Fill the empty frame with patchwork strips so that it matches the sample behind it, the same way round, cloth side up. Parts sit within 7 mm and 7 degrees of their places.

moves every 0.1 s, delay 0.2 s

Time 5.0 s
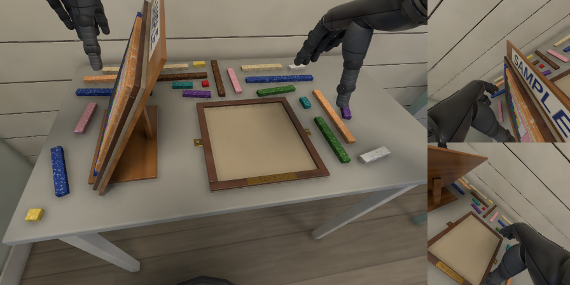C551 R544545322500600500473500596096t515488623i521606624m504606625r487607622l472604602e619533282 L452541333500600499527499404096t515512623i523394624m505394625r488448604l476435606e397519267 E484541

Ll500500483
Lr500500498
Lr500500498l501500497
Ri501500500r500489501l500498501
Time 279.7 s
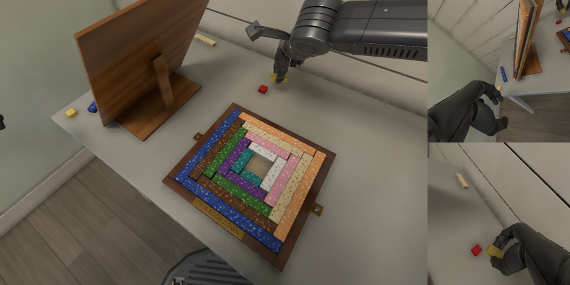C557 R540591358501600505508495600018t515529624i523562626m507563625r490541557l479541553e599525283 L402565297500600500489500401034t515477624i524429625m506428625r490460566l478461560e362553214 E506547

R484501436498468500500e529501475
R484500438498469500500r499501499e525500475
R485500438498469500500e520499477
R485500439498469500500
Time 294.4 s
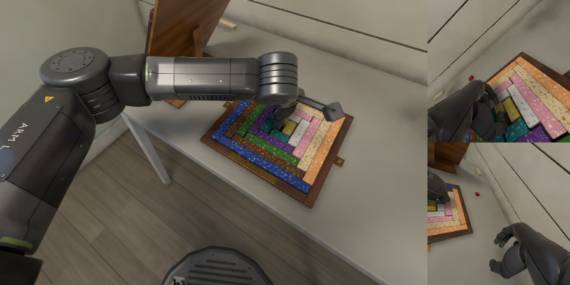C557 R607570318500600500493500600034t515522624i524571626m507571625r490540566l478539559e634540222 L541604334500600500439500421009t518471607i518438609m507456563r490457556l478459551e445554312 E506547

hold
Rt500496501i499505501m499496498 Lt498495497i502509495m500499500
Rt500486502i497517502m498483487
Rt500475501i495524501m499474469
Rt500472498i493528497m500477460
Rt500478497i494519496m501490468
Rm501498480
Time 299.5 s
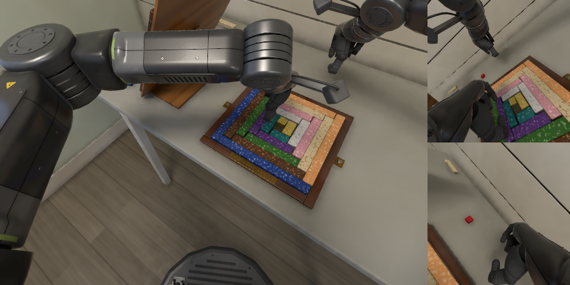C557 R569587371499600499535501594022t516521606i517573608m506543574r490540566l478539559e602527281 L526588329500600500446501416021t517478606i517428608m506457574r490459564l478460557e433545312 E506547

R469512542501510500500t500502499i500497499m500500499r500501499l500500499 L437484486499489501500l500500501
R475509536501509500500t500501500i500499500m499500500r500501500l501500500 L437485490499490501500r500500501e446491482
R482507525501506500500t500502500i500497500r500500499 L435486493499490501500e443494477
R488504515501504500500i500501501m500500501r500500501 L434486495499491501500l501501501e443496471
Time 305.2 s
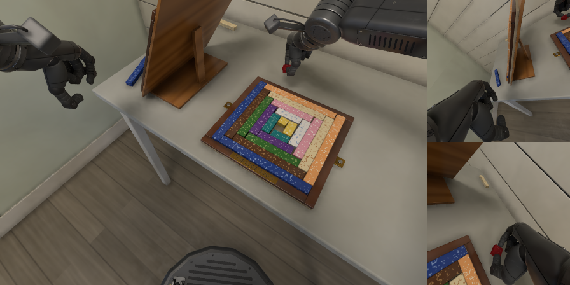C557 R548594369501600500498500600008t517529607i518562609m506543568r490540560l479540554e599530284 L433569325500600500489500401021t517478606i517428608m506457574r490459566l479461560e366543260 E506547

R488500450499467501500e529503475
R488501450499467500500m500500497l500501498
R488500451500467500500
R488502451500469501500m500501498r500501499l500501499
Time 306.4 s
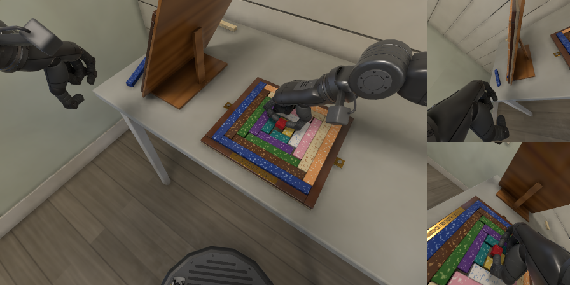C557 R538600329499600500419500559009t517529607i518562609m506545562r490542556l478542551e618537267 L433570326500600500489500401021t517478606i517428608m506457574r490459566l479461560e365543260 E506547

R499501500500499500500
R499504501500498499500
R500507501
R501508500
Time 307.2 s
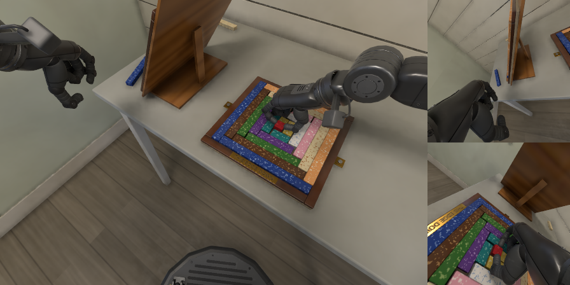C557 R538603329500600500418500558009t517529607i518562609m506545562r490542556l478542551e617538269 L433569326500600500489500401021t517478606i517428608m506457574r490459566l479461560e366543260 E506547

hold
Rt500503498i501496498
Rt500499500i500499500
Ri500501500
Rt500498500i500502500
Rt500497500i500503500
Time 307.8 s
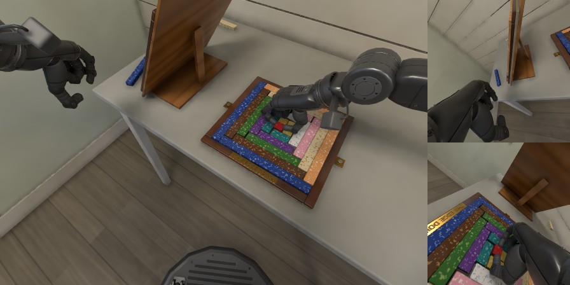C557 R538604329500600500418500558010t517529607i518562609m506545562r490542556l478542551e617538269 L433569326500600500489500401021t517478606i517428608m506457574r490459566l479461560e366543260 E506547

Rt500497500i500504500
Rt499493500i499509499m500499504r500500503l501498502
Rt499496499i499507499m500498507r500499504l501498503
Rm500498508r501497504l501498505
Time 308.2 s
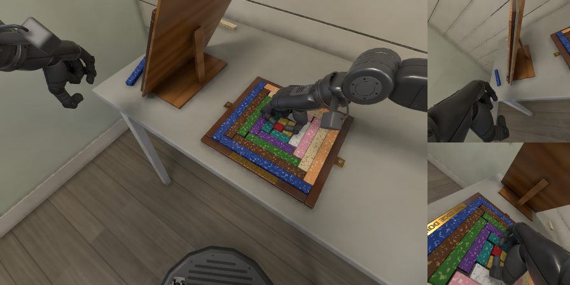C557 R538604329500600500418500558015t517526607i518565609m506545562r490542556l478542551e617538269 L433569326500600500489500401021t517478606i517428608m506457574r490459566l479461560e366543260 E506547

Rm500500507r500499505
Rm500500505
Rr500500504l500500502
R501498499m500500502r500500502l500500502
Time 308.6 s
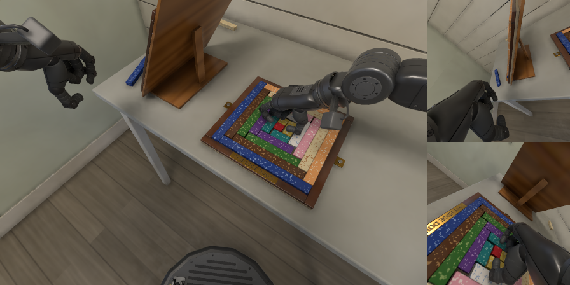C557 R538604329500600500418500558020t516522606i517572608m506543572r490540562l479539556e617538269 L433569326500600500489500401021t517478606i517428608m506457574r490459566l479461560e366543260 E506547

Rr500500502
R501493499r500500502l500500502
R500486499
R505475496500501500500
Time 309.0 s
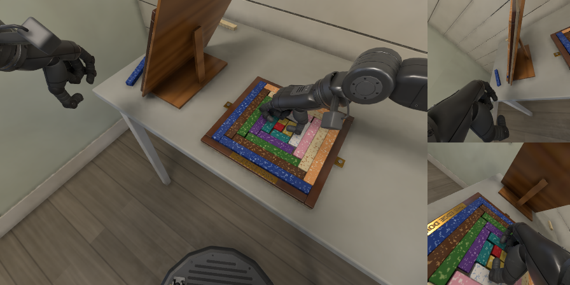C557 R538603329500600500418500558020t516522606i517572608m506543574r490540565l478539558e618538269 L433569326500600500489500401021t517478606i517428608m506457574r490459566l479461560e366543260 E506547

R513465490500504500500
R527465480500508500500e519486467
R541473469500513500500
R551480463500516500500
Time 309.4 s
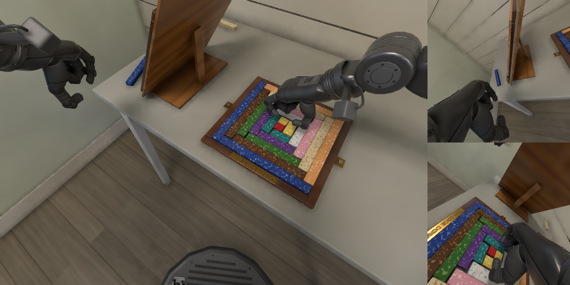C557 R541593327500600500421500561021t516522606i517572608m506543574r490540566l478539559e622533261 L433569326500600500489500401021t517478606i517428608m506457574r490459566l479461560e366543260 E506547

R554483461500517500500
R554483461500517500500
R553484461499517500500
R549484463499516500500
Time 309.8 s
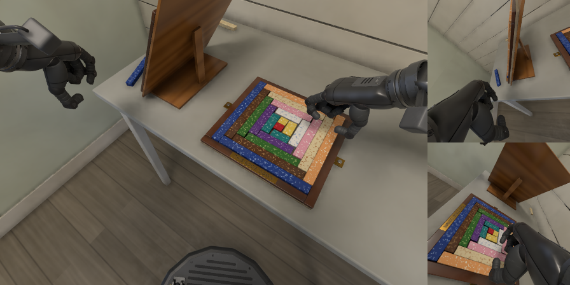C557 R561585312500600501436499577021t516522606i517572608m506543574r490540566l478539559e633538235 L433569326500600500489500401021t517478606i517428608m506457574r490459566l479461560e365543261 E506547

R543486468499514500500
R534489475499511499500
R523493484499508499500
R513496491
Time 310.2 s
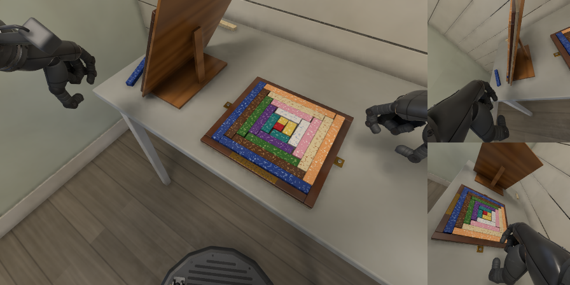C557 R580579299499600501454499589021t516522606i517572608m506543574r490540566l478539559e634548212 L433569326500600500489500401021t517478606i517428608m506457574r490459566l479461560e365543261 E506547

hold
hold
R500499500500500500500
R500499500
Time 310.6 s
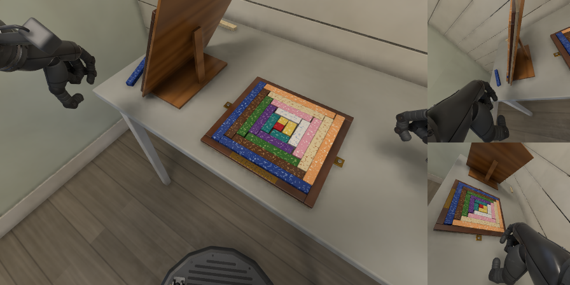C557 R585578295500600500459500591021t516522606i517572608m506543574r490540566l478539559e634550209 L433569326500600500489500401021t517478606i517428608m506457574r490459566l479461560e365543261 E506547

hold
hold
hold
hold
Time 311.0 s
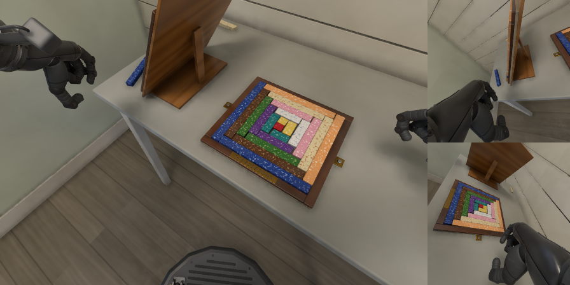C557 R585577295500600500459500591021t516522606i517572608m506543574r490540566l478539559e634550209 L433569326500600500489500401021t517478606i517428608m506457574r490459566l479461560e365543261 E506547

hold
hold
hold
hold
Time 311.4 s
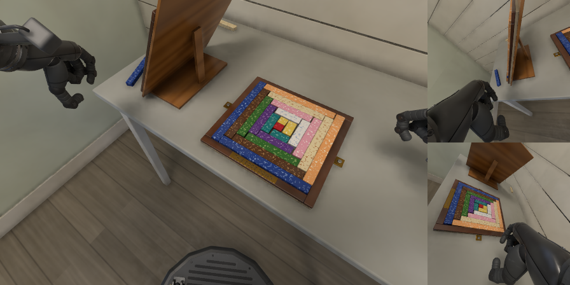C557 R585577295500600500459500591021t516522606i517572608m506543574r490540566l478539559e634550209 L433569326500600500489500401021t517478606i517428608m506457574r490459566l479461560e365543261 E506547

done
